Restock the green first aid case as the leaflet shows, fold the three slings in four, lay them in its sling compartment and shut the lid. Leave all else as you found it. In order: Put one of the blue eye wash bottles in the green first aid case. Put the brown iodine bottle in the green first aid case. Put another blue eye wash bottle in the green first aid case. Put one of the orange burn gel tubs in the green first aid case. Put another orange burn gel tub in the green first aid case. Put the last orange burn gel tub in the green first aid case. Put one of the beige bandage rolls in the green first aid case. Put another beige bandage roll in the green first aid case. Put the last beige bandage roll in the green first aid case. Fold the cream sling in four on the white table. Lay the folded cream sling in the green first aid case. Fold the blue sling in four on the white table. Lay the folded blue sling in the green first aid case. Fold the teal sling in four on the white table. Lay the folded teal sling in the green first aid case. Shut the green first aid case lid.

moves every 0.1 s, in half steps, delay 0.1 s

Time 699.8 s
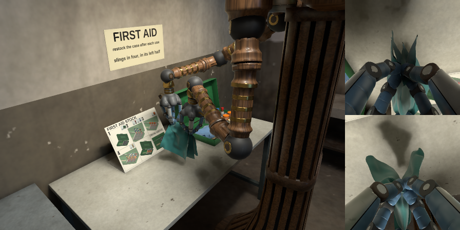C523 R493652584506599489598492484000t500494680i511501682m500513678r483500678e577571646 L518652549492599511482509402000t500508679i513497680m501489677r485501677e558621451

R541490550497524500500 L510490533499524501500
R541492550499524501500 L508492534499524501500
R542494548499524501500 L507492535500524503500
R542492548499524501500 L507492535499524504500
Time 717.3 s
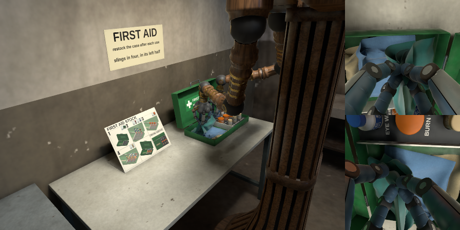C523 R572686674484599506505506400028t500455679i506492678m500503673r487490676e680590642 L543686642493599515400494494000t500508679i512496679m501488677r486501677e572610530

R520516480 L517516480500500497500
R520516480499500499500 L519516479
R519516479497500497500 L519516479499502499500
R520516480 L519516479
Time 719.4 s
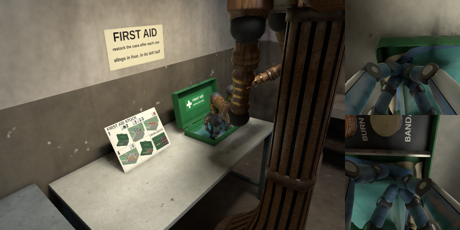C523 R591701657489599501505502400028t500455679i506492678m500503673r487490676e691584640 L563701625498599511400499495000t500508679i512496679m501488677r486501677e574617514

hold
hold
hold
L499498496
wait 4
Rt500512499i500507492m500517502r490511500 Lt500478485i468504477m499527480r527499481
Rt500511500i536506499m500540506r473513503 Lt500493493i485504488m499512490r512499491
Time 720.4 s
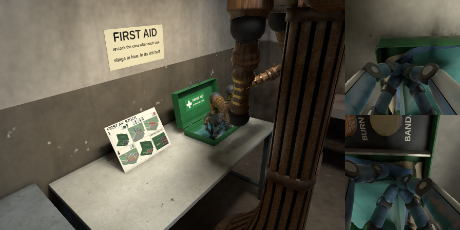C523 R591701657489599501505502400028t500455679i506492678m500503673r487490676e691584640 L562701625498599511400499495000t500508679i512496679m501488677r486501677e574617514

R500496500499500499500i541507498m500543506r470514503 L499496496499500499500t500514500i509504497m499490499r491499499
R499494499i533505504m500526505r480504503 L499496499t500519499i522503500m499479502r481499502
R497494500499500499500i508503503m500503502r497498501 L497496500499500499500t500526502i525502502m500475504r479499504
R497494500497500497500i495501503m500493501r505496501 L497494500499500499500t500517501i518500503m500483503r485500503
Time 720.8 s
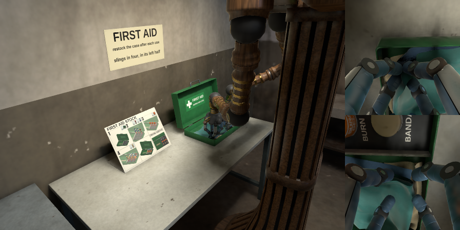C523 R591701657490599500505501400055t500466679i540499676m500541678r460504679e690584641 L562701625499599510400499495018t500519678i517500676m500481676r479500676e574617514

Ri493499502r506497500 L497494500499500499500t500507501i507500501m500494501r495500501
R499496499 L499496499499500499500i501500500
R499496499 L499496496499500499500t500499500m500501500
R499496499499500499500
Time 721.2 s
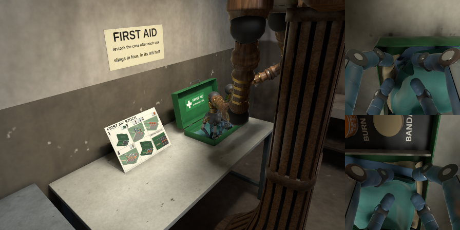C523 R591700657491600499505500400049t500466679i536500679m500535679r465501679e689583642 L561700625500600509400500495050t500535679i534500679m500465679r465500679e574617515

R500494497 L500494497
R500490497 L500492497
R501484499 L500484497e507496504
R503478500 L499478496e508496503
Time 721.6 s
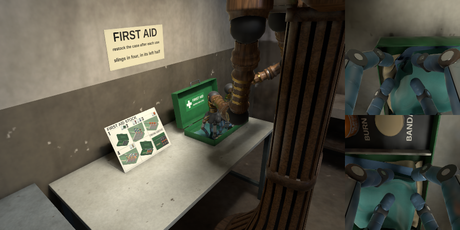C523 R590699658492600498505499400048t500466679i534500679m500534679r466500679e689583643 L561699625501600508400501495048t500534679i534500679m500466679r466500679e574617515

R503472500 L499474496
R503470500 L500472494
R503468500 L499468496
R501468499 L497468494
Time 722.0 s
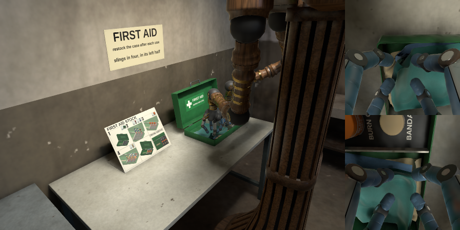C523 R591694658491600498505499400048t500466679i534500679m500534679r466500679e691580644 L561694624500600509400501495048t500534679i534500679m500466679r466500679e575617515

R501470499 L497470494
R503470500e508492503 L499470496
R503468500 L499468496
R503468500 L500468494
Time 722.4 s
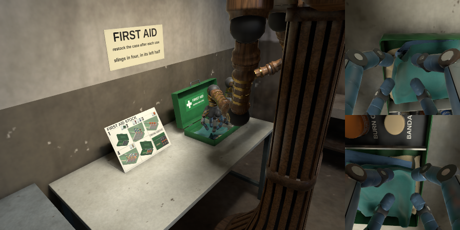C523 R591687659491600499505499400048t500466679i534500679m500534679r466500679e693577645 L560687624500600509400501495048t500534679i534500679m500466679r466500679e574617514

R503472500 L499472496
R500476500 L499478496
R499482499 L500484497
R500490497 L500488497
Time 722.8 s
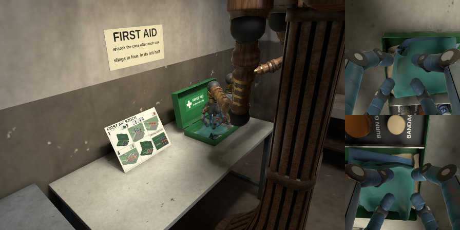C523 R592681659491600499505499400048t500466679i534500679m500534679r466500679e694575646 L560681623500600509400501495048t500534679i534500679m500466679r466500679e574617514

hold
hold
hold
R501496499 L499502499t500494500i495500500m500505500r506500500
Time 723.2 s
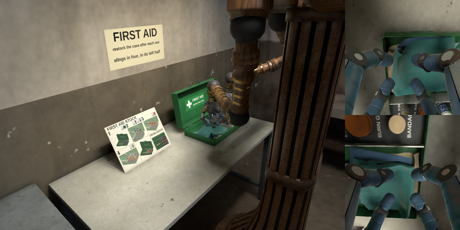C523 R592680659491600498505499400048t500466679i534500679m500534679r466500679e695574647 L560680623501600508400501495048t500534679i534500679m500466679r466500679e574617514

R501492499 L496506501t500488500i490500500m500511500r511500500
R500486497 L494510506499500499500t500487500i489500500m500512500r512500500
R501482496 L491516508t500487500i488500500m500513500r513500500
R503478497 L486520511499500499500t500494500i489500500m500506500r506500500
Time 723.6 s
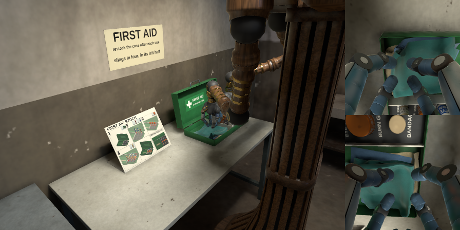C523 R592678659491600498505499400048t500466679i534500679m500534679r466500679e695573647 L559682625501600508400502495026t500522679i525500679m500476679r476500679e574617515

R503476500 L483522514497500500500t500496500i495500500m500506500r506500500
R501474499 L484524515497500500500t500498499i499500499m500502499r502500499
R500474497e504494501 L486526514497500500500t500495498i496500497m500507497r507500497
R501476499e503494500 L486524514499500499500t500499499i498500500m500502499r502500499
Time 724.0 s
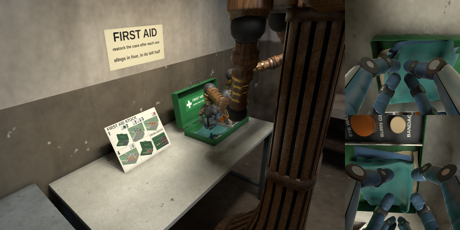C523 R592673660491600499505499400048t500466679i534500679m500534679r466500679e696571648 L555688628502600505400502495014t500516679i518500678m500482679r482500679e574614521

R501476499e503490503 L487524513499500499500t500501500
R501476499e503490506 L489526511t500502501m500499501r499500501
R501476499 L491528508499500501500
R501474499 L494530506
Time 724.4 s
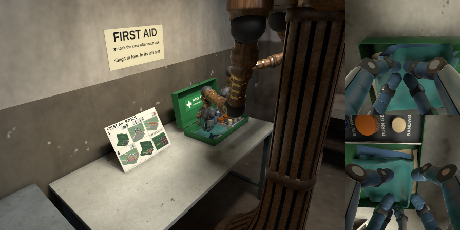C523 R592668660491600498505499400048t500466679i534500679m500534679r466500679e698569648 L553694631503600503400503495012t500516679i516500679m500484678r484500678e573611527

R503474497 L499530501500500500500
R501478496 L500528497
R500482497 L503522497
R501486499 L501516496
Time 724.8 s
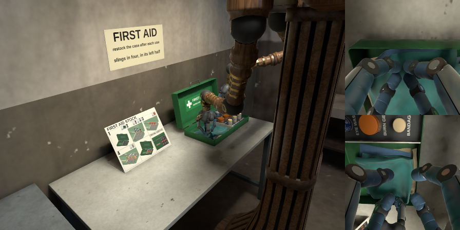C523 R593663660491600498505499400048t500466679i534500679m500534679r466500679e699567649 L552700632503600502400503495012t500516679i516500679m500484679r484500679e572610530

R501490499 L500508497
R501492499 L501504496
R501492499 L504500493
R503490500 L506498492
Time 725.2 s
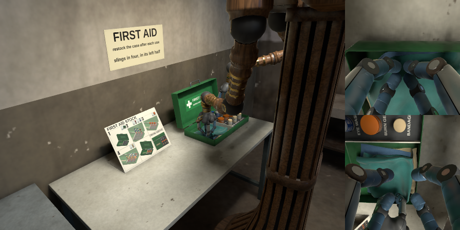C523 R593661660491600498505499400048t500466679i534500679m500534679r466500679e699566650 L552703632503600502400503495012t500516679i516500679m500484679r484500679e571610530

R504486499 L509500489
R506482500 L513500487e510500496
R506480503 L514500486e511502494
R506480503 L514500486
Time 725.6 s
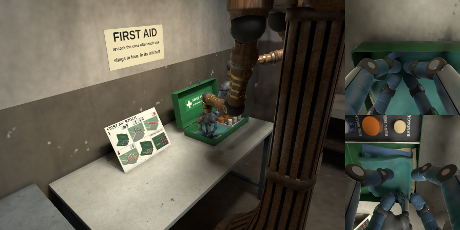C523 R594658661491600498505499400048t500466679i534500679m500534679r466500679e700564650 L555703630503600503400503495012t500516679i516500679m500484679r484500679e573611528

R506480503 L513500485
R506480503 L511498486
R504480501 L511500486
R504480501 L511502486
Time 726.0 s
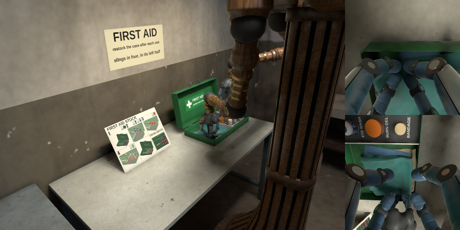C523 R595655662491600498505499400048t500466679i534500679m500534679r466500679e701561651 L557704628503600503400503495012t500516679i516500679m500484679r484500679e574612525

R506480503 L513500487
R506482503 L513498487
R504484501 L510498487
R503488500 L507500490
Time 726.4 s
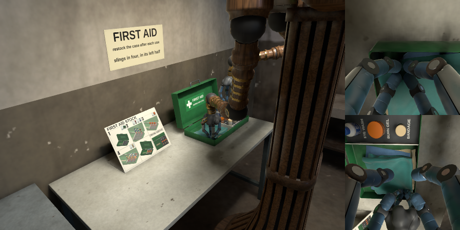C523 R596650664491600498505499400048t500466679i534500679m500534679r466500679e703559651 L560704625503600503400503495012t500516679i516500679m500484679r484500679e574614522

R501492499 L504500493
R501492499 L501494496
R500492497 L500488497
R501486499 L500480497
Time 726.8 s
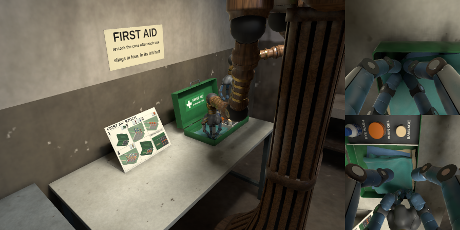C523 R596649664491600498505499400048t500466679i534500679m500534679r466500679e703558651 L561703625503600503400503495012t500516679i516500679m500484679r484500679e574614521

R503480497e504496499 L499472496
R504476499e504494499 L497464497
R503472500 L497460497
R503470500 L497458497
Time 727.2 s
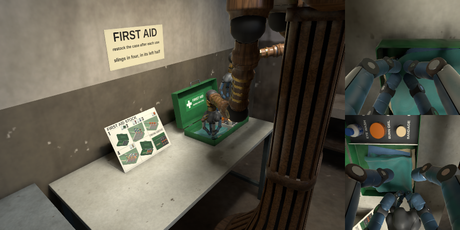C523 R597644665491600498505499400048t500466679i534500679m500534679r466500679e704556651 L560697624503600503400503495012t500516679i516500679m500484679r484500679e574615520

R503472500 L497460497
R504472501 L496460496
R503472500 L496460496
R501474499 L499462496
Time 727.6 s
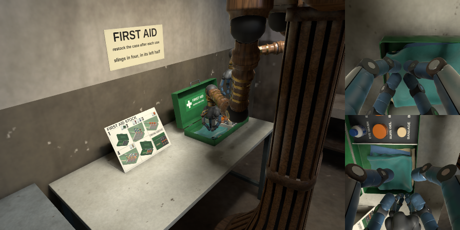C523 R597638665491600499505499400048t500466679i534500679m500534679r466500679e705553652 L559688624503600503400503495012t500516679i516500679m500484679r484500679e574615519

R503478500 L499468496
R503484500 L497478497
R503490497 L497488497
L500494497
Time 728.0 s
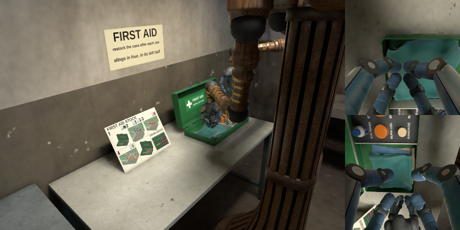C523 R598634666491600498505499400048t500466679i534500679m500534679r466500679e706550653 L559682624503600503400503495012t500516679i516500679m500484679r484500679e574615519

R500498497
hold
hold
L494492489t500503500i503500500m500497500r497500500
L490486479t500508500i508500500m500492500r492500500
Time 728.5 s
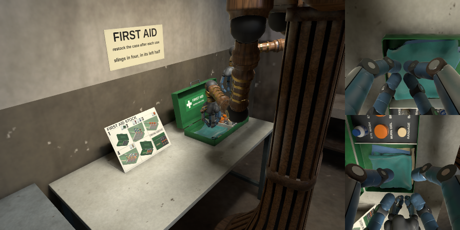C523 R598634666492600498505499400048t500466679i534500679m500534679r466500679e706550653 L559682624503600502400503495012t500516679i516500679m500484679r484500679e574615519

L480480463t500514500i513500500m500486500r486500500
L469472449t500517500i517500500m500483500r483500500e495514466
L462464436t500518500i519500501m500481501r481500501
L459462428t500517500i519500501m500481501r481500501
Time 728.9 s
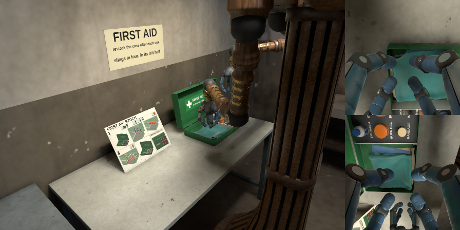C523 R598634666491600498505499400048t500466679i534500679m500534679r466500679e706550653 L554676615503600503400503495043t500532679i530500678m500470678r470500678e573618512

L455466423499496499500t500515500i517500500m500483500r483500500
L455472421499494499500m500489500r489500500
L455480418497492500500
L457488416497490500500t500501500i502500500
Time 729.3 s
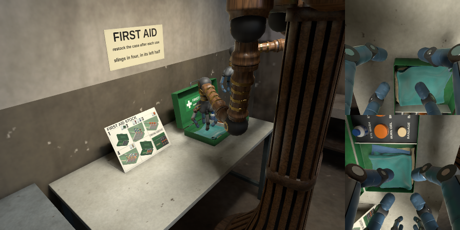C523 R598634666491600498505499400048t500466679i534500679m500534679r466500679e706550653 L544669598503600503400503492078t500549679i549500679m500451679r451500679e568622499

L455492415497490500500
L457494413497488500500
L457496413497488500500
L455496415497488500500
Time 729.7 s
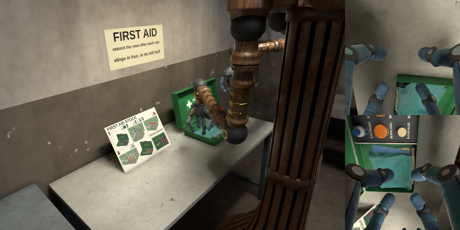C523 R598634666491600498505499400048t500466679i534500679m500534679r466500679e706550653 L536668582502600503401502484080t500550679i550500679m500450679r450500679e563624483

L457496416499488501500
L458496415499488501500e479496431
L458496415499488499500
L458494415499488499500
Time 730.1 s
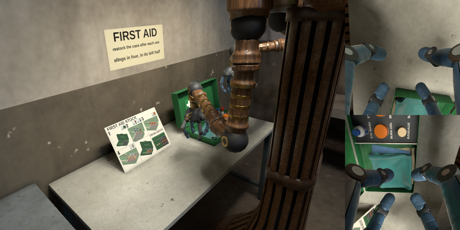C523 R598634666491600498505499400048t500466679i534500679m500534679r466500679e706550653 L525667561501600502403502474080t500550679i550500679m500450679r450500679e559624467

L457494413497488500500
L458496415497488500500
L457496416499488501500
L455494415499488501500e496484439
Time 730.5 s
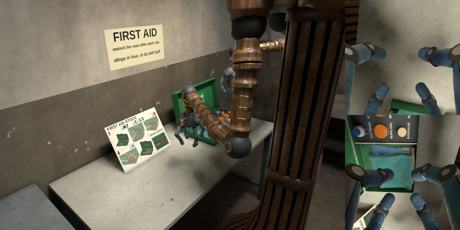C523 R598634666491600498505499400048t500466679i534500679m500534679r466500679e706550653 L516666542501600501406502465080t500550679i550500679m500450679r450500679e558621451

L457494413497488500500
L458496418500488500500
L462496425500490500500
L468496433499492501500
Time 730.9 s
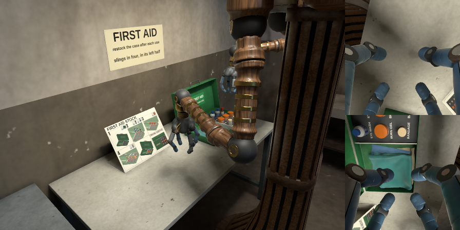C523 R598634666491600498505499400048t500466679i534500679m500534679r466500679e706550653 L506665524501600501410501456080t500550679i550500679m500450679r450500679e559618438

L479498453499494501500
L486498472499496501500
L494498486
L499500493499498499500
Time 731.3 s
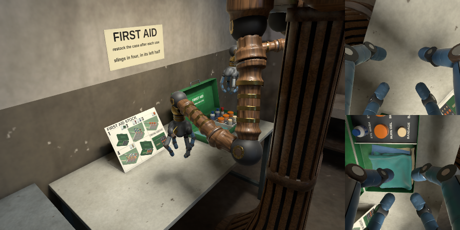C523 R598634666491600498505499400048t500466679i534500679m500534679r466500679e706550653 L502664515500600500412500453080t500550679i550500679m500450679r450500679e560615431

hold
L500500497500500500500
hold
B496494500
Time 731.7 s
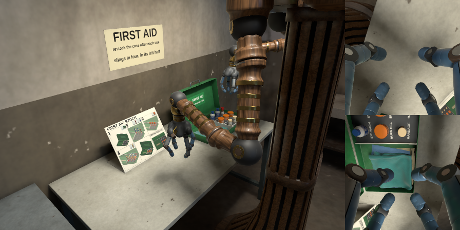C523 R598634666492600498505499400048t500466679i534500679m500534679r466500679e706550653 L502664515501600500412501452080t500550679i550500679m500450679r450500679e560615432

B489483500
B482471500
B477461500
B473454500
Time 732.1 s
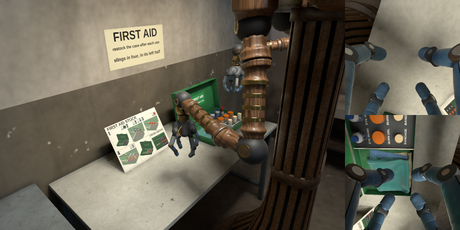C523 R604634668492600499505499400048t500466679i534500679m500534679r466500679e714550656 L508665517501600500412501452080t500550679i550500679m500450679r450500679e568615434

B470451500
B470450500
B472453500
B476460500
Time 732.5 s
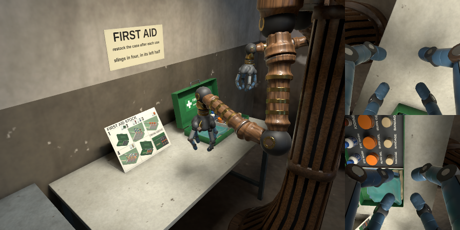C523 R632634680491600498505499400048t500466679i534500679m500534679r466500679e737550665 L536664529500600500412500452080t500550679i550500679m500450679r450500679e591615444

B481469500
B487478500
B494490500
hold
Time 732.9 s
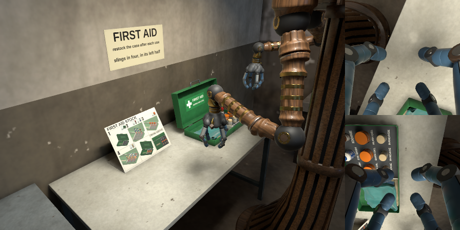C523 R645634686491600498505499400048t500466679i534500679m500534679r466500679e752550673 L549664535500600500412500452080t500550679i550500679m500450679r450500679e607615451

hold
hold
L504498501
hold
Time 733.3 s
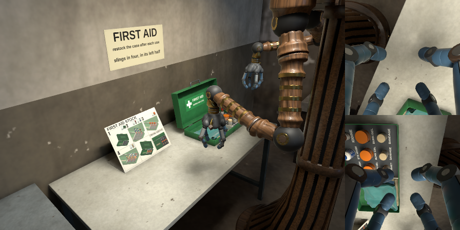C523 R643634685492600498505499400048t500466679i534500679m500534679r466500679e752550673 L548664534501600500412501452080t500550679i550500679m500450679r450500679e607615451

hold
hold
hold
hold
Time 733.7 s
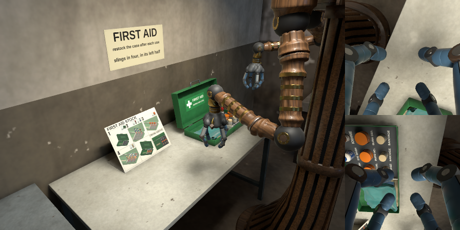C523 R645634686491600498505499400048t500466679i534500679m500534679r466500679e753550672 L549664535500600500412500452080t500550679i550500679m500450679r450500679e607615451

hold
R499496499
R494494503501500501500
R487492507504500501500
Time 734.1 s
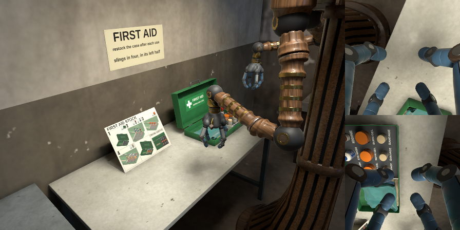C523 R644634686491600498505499400048t500466679i534500679m500534679r466500679e752550673 L549664535501600500412501452080t500550679i550500679m500450679r450500679e607615451

R480488511506502503500
R470484515506502503500e482514510
R465480518507502504500e477516511
R459478521508502506500e473512515
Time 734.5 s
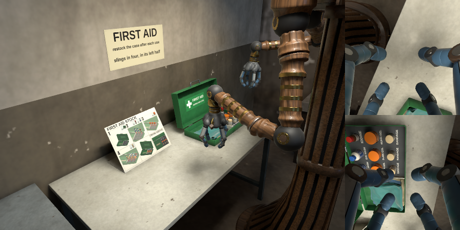C523 R638631689489599502504503400048t500466679i534500679m500534679r466500679e749552675 L549664535501600500412500452080t500550679i550500679m500450679r450500679e607615451

R452474525510502507500e469512517
R446470525510504507500e465516518
R442466526511506509500e460518520
R436462529511506511500e457518520
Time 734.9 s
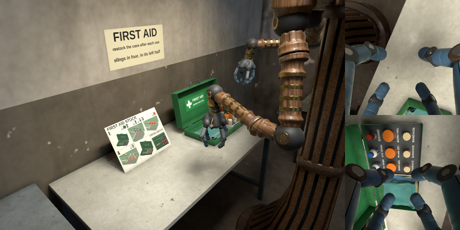C523 R627625696485598509501509400048t500466679i534500679m500534679r466500679e742554678 L549664535501600500412500452080t500550679i550500679m500450679r450500679e607615451

R431456529511506511500e452520519
R426452528513506513500e448522518
R425450526511508514500e446524517
R422446526511510514500e440526517
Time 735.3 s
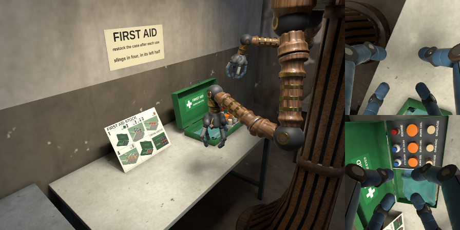C523 R610616703476596518495517402048t500466679i534500679m500534679r466500679e732558683 L549664535501600500412500452080t500550679i550500679m500450679r450500679e607615451

R421442525510512516500e436526515
R421440522510512518500e436526512
R421438519510512518500e433528509
R422438515507514518500e431530507
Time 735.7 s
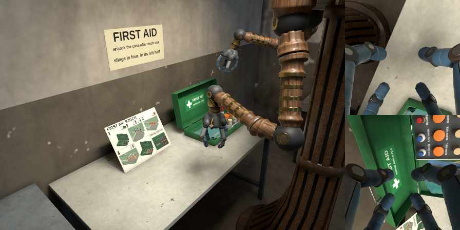C523 R592603709467591526484522404048t500466679i534500679m500534679r466500679e718564686 L549664535500600500412500452080t500550679i550500679m500450679r450500679e607615451

R425438515506516520500e428530504
R428438512504518521500e426530500
R432440508503518520500e425532495
R438444508500520520500e427532491
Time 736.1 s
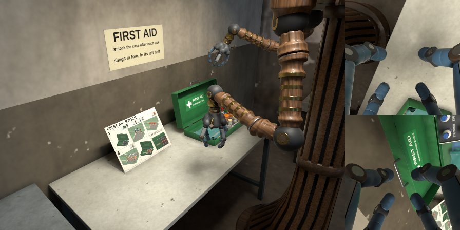C523 R575589713458585532469520407048t500466679i534500679m500534679r466500679e702570687 L549664535500600500412500452080t500550679i550500679m500450679r450500679e607615451

R439448507498520521500e427532488
R445452504497520520500e425530484
R452458505496522518500e427530480
R456464504493522518500e429530477
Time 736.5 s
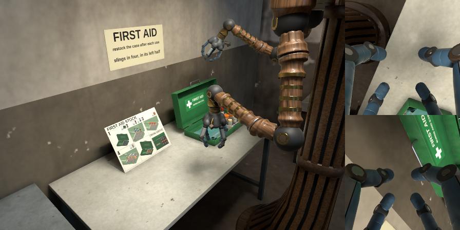C523 R562578715452580536453511413048t500466679i534500679m500534679r466500679e686576684 L549664535500600500412500452080t500550679i550500679m500450679r450500679e607615451

R462472501491524517500e431530473
R467478501490524515500e434530470
R472488500489524514500e437528467
R476496498487524513500e439528464
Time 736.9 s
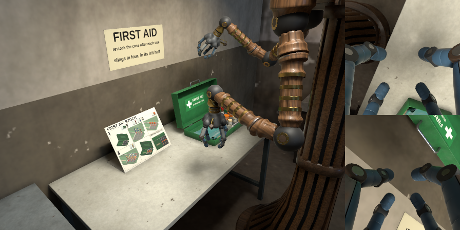C523 R553573716449577538437497422048t500466679i534500679m500534679r466500679e671583679 L549664535501600500412500452080t500550679i550500679m500450679r450500679e607615451

R480502497487522510500e441526463
R484510496486522508500e445526461
R489518494484524507500e449524460
R492524494484524504500e454522459
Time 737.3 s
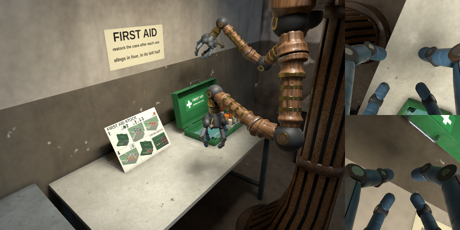C523 R549574716450579537425483436048t500466679i534500679m500534679r466500679e658589670 L549664535501600500412500452080t500550679i550500679m500450679r450500679e607615451

R494528491483522503500e458522460
R497534489483522503500e462522459
R501538490486522500500e465520459
R504538487486520497500e469518460
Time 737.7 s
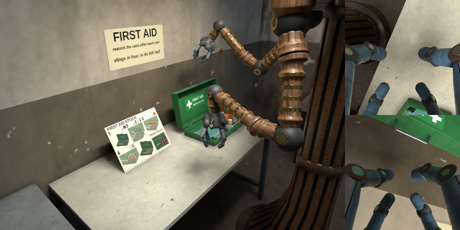C523 R548581715454582534417475450048t500466679i534500679m500534679r466500679e650594661 L549664535501600500412501452080t500550679i550500679m500450679r450500679e607615451

R507540484486518497500e472516463
R509540486486518497500e476516464
R510542487486518494500e478514466
R510540487489516494500e479510470
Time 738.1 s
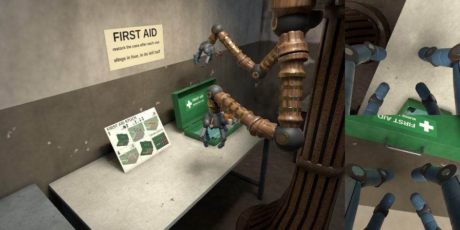C523 R549591712462587530410471468048t500466679i534500679m500534679r466500679e644598652 L549664534501600500412501452080t500550679i550500679m500450679r450500679e607615451

R511540483489514494500e483512472
R513538485489514494500e485510473
R514532486492512494500e487506476
R514530486492510494500e489506477
